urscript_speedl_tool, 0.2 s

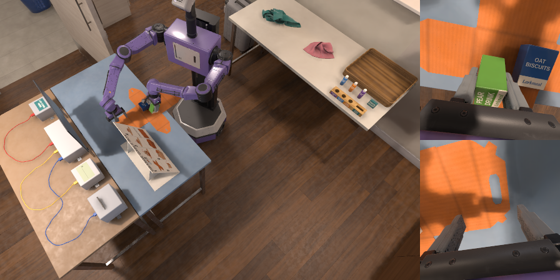R -597 1534 906, 3 100 2, -77 4 -64, 94. L -365 1519 997, -13 98 -12, -65 1 76, 44. Base. Camera 1574, 1 90 44, 100 -1 0

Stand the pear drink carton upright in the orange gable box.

speedl(in_tool([0.000, 0.000, 0.000, 0.00, 0.00, 0.00]), a=5) # right
rq_move(0) # right
speedl(in_tool([0.018, 0.000, 0.018, 0.02, -0.72, 0.00]), a=5) # left
rq_move(163) # left
set_base([0.000, 0.000, 0.00])
